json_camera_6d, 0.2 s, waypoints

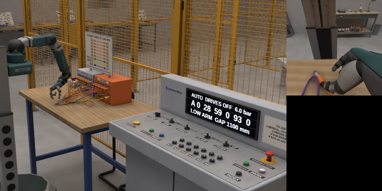R -708 16 3203, 21 90 -37, -96 11 -27, 21, tips 15 22 125, 15 72 125, 6 44 74. Base. Camera 1824, 2 -96 -28
{"arm": {"position": [-0.708, 0.016, 3.203], "rotation": [0.199, -0.412, -0.889, -0.957, 0.113, -0.267], "gripper": 0.021, "thumb": [0.015, 0.022, 0.125], "index": [0.015, 0.072, 0.125], "middle": [0.006, 0.044, 0.074]}, "base": [0.000, 0.000, 0.000]}

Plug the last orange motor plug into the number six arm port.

{"arm": {"position": [-0.712, 0.032, 3.197], "rotation": [0.157, -0.409, -0.899, -0.963, 0.140, -0.232], "gripper": 0.021, "thumb": [0.015, 0.022, 0.125], "index": [0.015, 0.072, 0.126], "middle": [0.006, 0.044, 0.074]}, "base": [0.000, 0.000, 0.000]}
